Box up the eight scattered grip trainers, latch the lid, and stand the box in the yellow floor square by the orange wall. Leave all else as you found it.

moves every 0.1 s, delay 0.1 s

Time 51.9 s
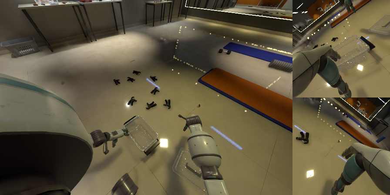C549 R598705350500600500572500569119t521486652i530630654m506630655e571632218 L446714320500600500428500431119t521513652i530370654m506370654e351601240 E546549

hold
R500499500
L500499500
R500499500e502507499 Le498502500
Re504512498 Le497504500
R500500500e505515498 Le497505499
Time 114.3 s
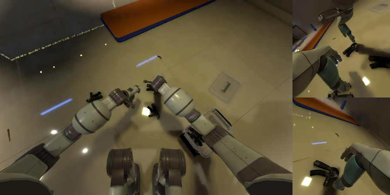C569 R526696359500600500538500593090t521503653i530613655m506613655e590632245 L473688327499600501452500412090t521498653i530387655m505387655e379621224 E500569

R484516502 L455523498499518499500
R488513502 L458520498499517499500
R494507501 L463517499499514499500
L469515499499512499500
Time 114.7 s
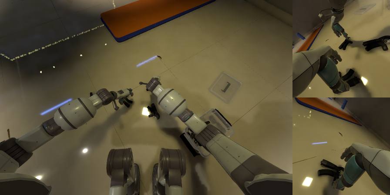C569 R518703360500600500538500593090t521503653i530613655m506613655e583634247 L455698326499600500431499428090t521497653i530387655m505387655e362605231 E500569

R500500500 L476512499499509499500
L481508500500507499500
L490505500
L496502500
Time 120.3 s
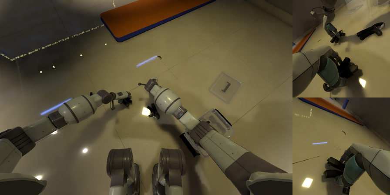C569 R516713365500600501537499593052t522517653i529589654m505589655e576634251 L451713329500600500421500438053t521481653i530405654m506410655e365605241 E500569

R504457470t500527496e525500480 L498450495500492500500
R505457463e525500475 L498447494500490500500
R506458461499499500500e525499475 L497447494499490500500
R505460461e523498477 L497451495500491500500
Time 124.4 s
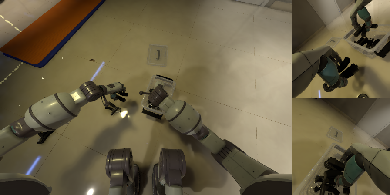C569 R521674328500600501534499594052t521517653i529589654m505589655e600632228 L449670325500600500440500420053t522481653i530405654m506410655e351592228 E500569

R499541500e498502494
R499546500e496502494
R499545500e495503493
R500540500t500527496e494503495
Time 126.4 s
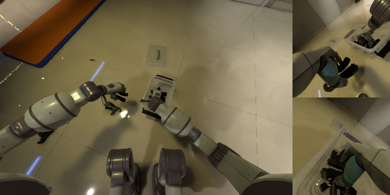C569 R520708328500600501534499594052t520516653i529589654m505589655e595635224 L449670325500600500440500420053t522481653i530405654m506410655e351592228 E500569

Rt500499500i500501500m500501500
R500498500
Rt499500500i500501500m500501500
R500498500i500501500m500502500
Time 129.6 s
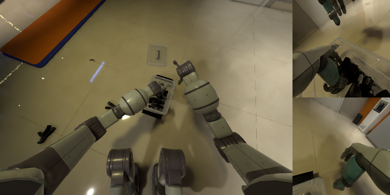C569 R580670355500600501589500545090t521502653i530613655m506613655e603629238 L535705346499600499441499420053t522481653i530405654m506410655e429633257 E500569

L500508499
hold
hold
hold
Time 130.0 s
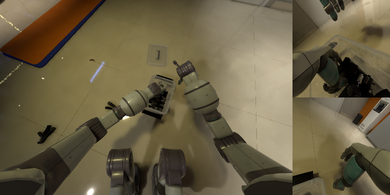C569 R580670355500600501589500545090t521502653i530613655m506613655e603629238 L535708345500600500441500420053t522481653i530405654m506410655e430633256 E500569

hold
hold
L499499501
L498499501t501474495
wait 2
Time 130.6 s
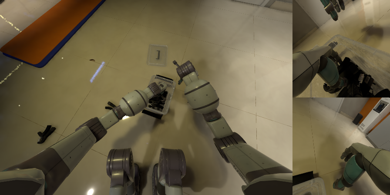C569 R580670355500600501589500545090t521502653i530613655m506613655e603629238 L535708346500600500441500420053t522481653i530405654m506410655e429633256 E500569

hold
Lt501487499i500508499m500505499
L501499500t501500500i500501500m500501500
Lt500501500i500499500m500499500
L500499500
Lt500499500i500499500m500499500
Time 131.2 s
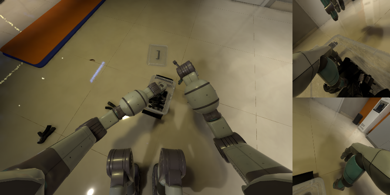C569 R580670355500600501589500545090t521502653i530613655m506613655e603629238 L535708346500600500441500420056t522483653i530404655m506409655e430633256 E500569

L500498500t500501500i500499500m500499500
L500494500t500504500i500495500m500494500
L500488500t500508500i500491500m500488500
L500480500t500509500i500489500m500486500
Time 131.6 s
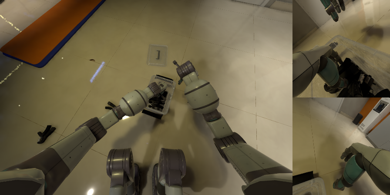C569 R580670355500600501589500545090t521502653i530613655m506613655e603629238 L535707346500600500441500420059t522484653i530402655m506407655e429633256 E500569

L500472500t500510500i500489500m500487499
L500463501t500509500i500491500m500489500e491495507
L500458500t500505500m500493500e491494510
L500457500i499498500
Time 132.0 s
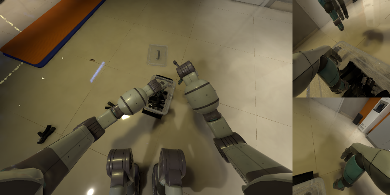C569 R580670356500600501589500545090t521502653i530613655m506613655e603629238 L535695346500600500441500420086t522496653i530389655m506390655e427632257 E500569

L500460500
L501464501
L501469500
L501475500
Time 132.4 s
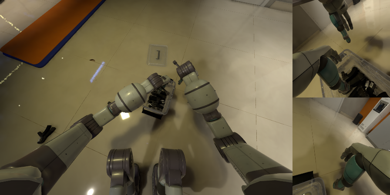C569 R580670356500600501589500545090t521502653i530613655m506613655e603629238 L535679346500600500441500419091t522498653i529387655m506387655e424630260 E500569

L500481500
L500489500
hold
hold
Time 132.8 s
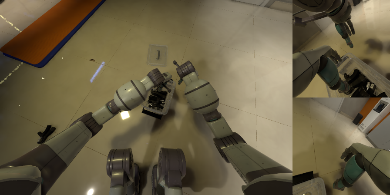C569 R580670356500600501589500545090t521502653i530613655m506613655e603629238 L535670346500600500441500419091t522498653i529387655m506387655e424630262 E500569

hold
B499502503
B496506510
B492512520
B487519531
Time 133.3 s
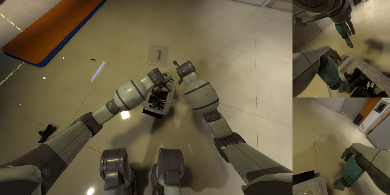C569 R580670355500600501589500545090t521502653i530613655m506613655e602629238 L535670346499600500441499420091t522498653i529387655m506387655e424630262 E500569

B482525540
B478529548
L500499500 B476532553
B474534556
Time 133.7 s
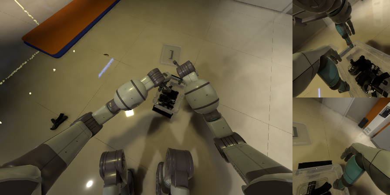C569 R580670355500600501589500545090t521502653i530613655m506613655e602629238 L535670346499600500441499420091t522498653i529387655m506387655e424630262 E500569

B474535557
B474534557
B476532554
B479529548
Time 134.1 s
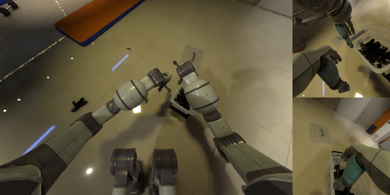C569 R580670356500600501589500545090t521502653i530613655m506613655e603629238 L535670346500600500441500420091t522498653i529387655m506387655e424630262 E500569

B482525541
B486519532
B491513522
B496506511
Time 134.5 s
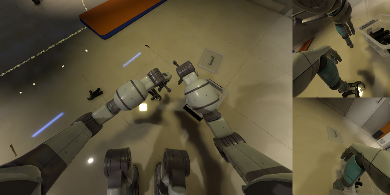C569 R580670356500600501589499545090t521502653i530613655m506613655e603629238 L535670346500600500441500420091t522498653i529387655m506387655e424630262 E500569

hold
hold
hold
hold
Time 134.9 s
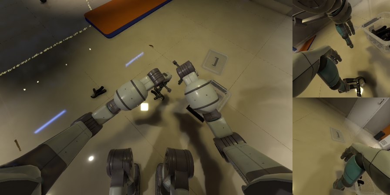C569 R580670356500600501589500545090t521502653i530613655m506613655e602629238 L535670346500600500441500420091t522498653i529387655m506387655e424630262 E500569

L493501500500499500500
R499501500 L485503500500497500500
R494503499 L474506500500495500500
R488507498 L466508500500493500500
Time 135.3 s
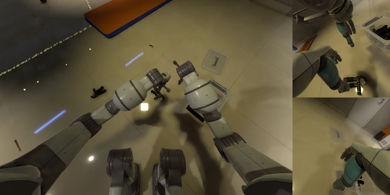C569 R580670356500600501589500545090t521502653i530613655m506613655e602629238 L532671346500600500442500418091t522498653i529387655m506387655e422630261 E500569

R480513496 L457510501500491500500
R472518494 L450511501500490500500e468498479
R464523492 L446512501500490500500e466496478
R459526492 L445511501500490500500e468496477
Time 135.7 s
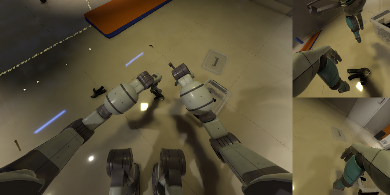C569 R572675354500600501589500545090t521502653i530613655m506613655e597632237 L515674346500600500452500412091t522498653i529387655m506387655e412630253 E500569

R455528491 L446512500500489500500e470496476
R454528491 L446512500500489501500
R454528491500499500500e472508499 L445512500500489501500
R455528491e473507500 L445512501500489501500
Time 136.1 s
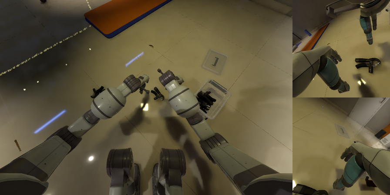C569 R554686350500600501589500545090t521502653i530613655m506613655e586636236 L492679346500600500466500406091t522498653i529387655m506387655e399628243 E500569

R458527492e473506500 L445512501500489500500
R460524492e473506500 L445512501500490500500
R466520493e477504500 L445512501500490501500
R471517494 L446512500500489501500
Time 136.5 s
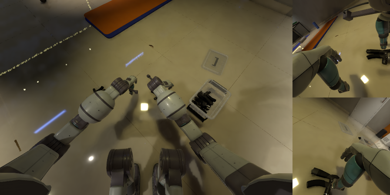C569 R537697347500600501589500545090t521502653i530613655m506613655e574638236 L469684346500600500481500402091t522498653i529387655m506387655e388625234 E500569

R478514496 L445512500500489500500
R483511497 L445512501500489500500
R492506498 L445512501500489501500e482490485
R497502499 L446511501500489501500e483490487
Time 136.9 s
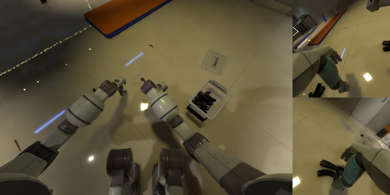C569 R527703345500600501589500545090t521502653i530613655m506613655e567640237 L446689347501600499497499400091t522498653i529387655m506387655e380621226 E500569

L445511501500489501500e485490487
L446512500500489500500e487491487
L445512501501489500500e489492488
L445512501501489501500e490493489
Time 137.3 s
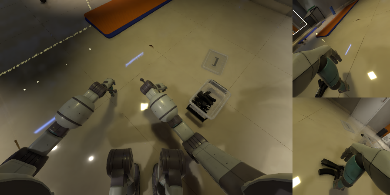C569 R526704345500600501589500546090t521502653i530613655m506613655e566640236 L424694347500600499513499401091t522498653i529387655m506387655e373617221 E500569

L445512500500490501500
L446511500500490501500
L449510501500490501500
L453510501500490500500
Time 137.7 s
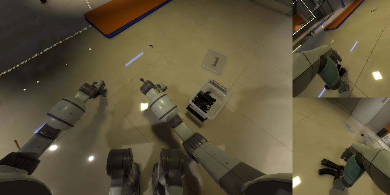C569 R526704345500600501589500546090t521502653i530613655m506613655e567640236 L401698347500600500527500404091t522498653i529387655m506387655e369613217 E500569

L459509501500492500500
L465507500500493501500e496496499
L473505500501494501500e497497500
L480504501501496501500
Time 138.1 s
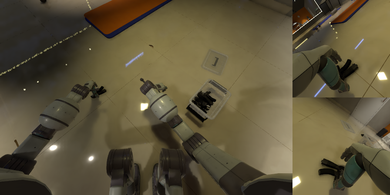C569 R526704345500600501589500546090t521502653i530613655m506613655e567640236 L383702347501600499539499408091t522498653i529387655m506387655e367612216 E500569

L489503500
hold
hold
hold
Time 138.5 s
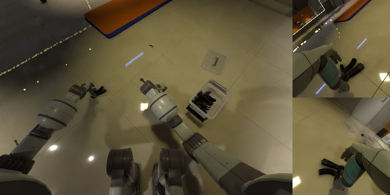C569 R526704345500600501589500546090t521502653i530613655m506613655e566640236 L377703347500600500542500409091t522498653i529387655m506387655e367611216 E500569

hold
hold
R501500500 L501500500
L502501500
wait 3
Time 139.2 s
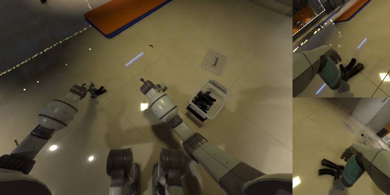C569 R526704345500600501589500546090t521502653i530613655m506613655e567640236 L378704347500600500542500409091t522498653i529387655m506387655e367612216 E500569

R502506504500499500500 L502503503500499500500
R503512509 L503507507
R505520514500498500500 L506513512
R505525516500497500500 L506517516500499500500
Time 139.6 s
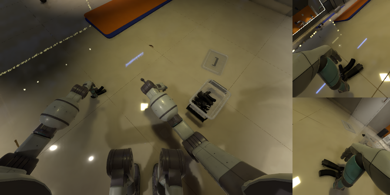C569 R527707347500600500589500546090t521502653i530613655m506613655e566639237 L379706349500600500543500410091t522498653i529387655m506387655e369613217 E500569

R505528513e500497511 L507522516
R503526508501499500500e499498508 L506523514500499500500
R502522502e498499504 L504523509
R500516500 L501520504
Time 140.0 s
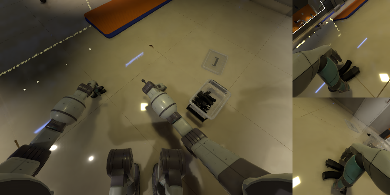C569 R529718352500600500587500549090t521502653i530613655m506613655e565638242 L382715355500600499544499410091t522498653i529387655m506387655e376618224 E500569

R500508500 L500516501
L500512499
hold
L500502500
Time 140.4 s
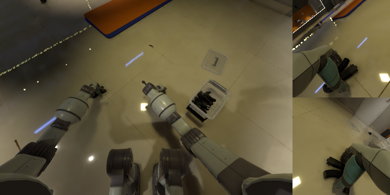C569 R529721352500600501587499549090t521502653i530613655m506613655e564638243 L382721356500600500544499410091t522498653i529387655m506387655e380621227 E500569

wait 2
Rt500501500i500498500m500499500 Lt500498500i500501500m500502500
Rt500504500i500495500m500495500 Lt500495500i500505500m500505500
hold
Rt500504500i500495500m500495500 Lt500495500i500505500m500505500
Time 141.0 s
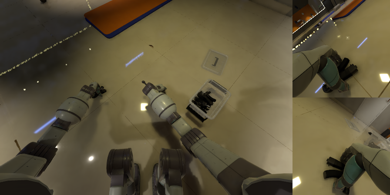C569 R529721352500600501587499549085t521504653i530610655m506610655e564638242 L382721356500600500544500410085t522495653i529389655m506390655e380621227 E500569

Rt500504500i500495500m500495500 Lt499495500i500505500m500505500
Rt500504500i500495500m500495500 Li500505500m500505500
Rt500504500i500495500m499495499 Lt500496500i501505500m500505500
Rt500504500i500495500m499494499 Lt500496500i501505500m500505500
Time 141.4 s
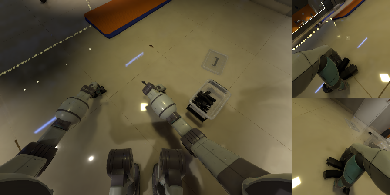C569 R529721352500600501587499549075t521509653i530604655m506604655e565638242 L382721356500600500544500410074t521490653i529396655m506396655e380621227 E500569

Rt500504500i500495500m500495500 Lt500496500i500505500m500505500
Rt500504500i500495500m500495500 Lt500496500i500505500m500506500
Rt500504500i500495500m500495500 Lt500496500i500505500m500506500
Rt500504500i500495500m500495500 Lt500496500i500505500m500506500
